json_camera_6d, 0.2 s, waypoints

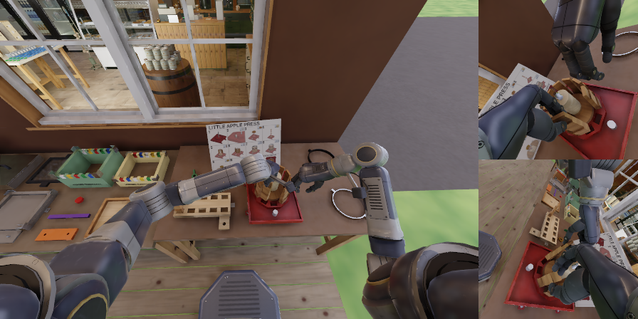R 241 112 599, 0 63 77, -97 -18 15, 21, tips 15 29 124, 23 65 125, 7 65 125, -10 40 66, -22 39 59. L 119 91 647, 0 64 77, -57 64 -52, 5, tips 15 -34 124, 24 -53 126, 6 -55 125, -10 -43 56, -22 -41 51. Base. Camera 800, 0 -65 -76
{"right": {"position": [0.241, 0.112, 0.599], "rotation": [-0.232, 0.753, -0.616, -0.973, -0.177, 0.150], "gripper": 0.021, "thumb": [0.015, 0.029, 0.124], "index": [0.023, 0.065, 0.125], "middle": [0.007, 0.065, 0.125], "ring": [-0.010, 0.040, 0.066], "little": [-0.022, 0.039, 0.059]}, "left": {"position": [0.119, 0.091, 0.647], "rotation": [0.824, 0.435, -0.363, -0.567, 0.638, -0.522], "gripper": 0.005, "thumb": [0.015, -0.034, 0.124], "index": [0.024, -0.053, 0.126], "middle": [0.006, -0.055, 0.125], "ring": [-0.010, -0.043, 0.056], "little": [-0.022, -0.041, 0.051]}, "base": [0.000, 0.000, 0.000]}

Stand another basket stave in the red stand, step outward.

{"right": {"position": [0.240, 0.112, 0.599], "rotation": [-0.232, 0.752, -0.616, -0.973, -0.177, 0.151], "gripper": 0.021, "thumb": [0.015, 0.028, 0.124], "index": [0.024, 0.065, 0.125], "middle": [0.007, 0.066, 0.125], "ring": [-0.010, 0.040, 0.066], "little": [-0.022, 0.040, 0.059]}, "left": {"position": [0.122, 0.110, 0.676], "rotation": [0.824, 0.434, -0.363, -0.566, 0.641, -0.519], "gripper": 0.000, "thumb": [0.018, -0.054, 0.117], "index": [0.021, -0.042, 0.122], "middle": [0.006, -0.046, 0.121], "ring": [-0.010, -0.043, 0.055], "little": [-0.021, -0.041, 0.052]}, "base": [0.000, 0.000, 0.000]}
